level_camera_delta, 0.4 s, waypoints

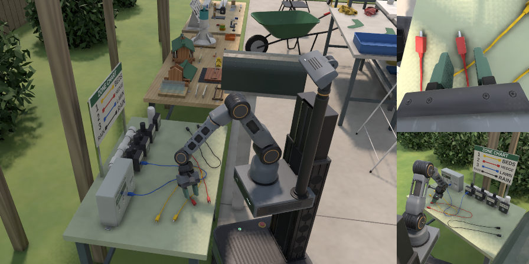R -12 1200 1254, 21 89 -40, -89 0 -46, 36. Base. Camera 2061, 1 56 83, 100 -2 0

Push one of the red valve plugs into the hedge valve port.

R506520490500500501487 B500500500
